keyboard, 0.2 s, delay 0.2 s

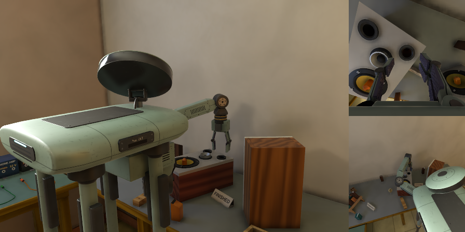R 228 489 1464, 1 100 0, 89 -1 -45, 62. Base. Camera 701, -1 21 98, 100 3 0

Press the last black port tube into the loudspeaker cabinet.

> a10 r14 s14 i6 l4 z38
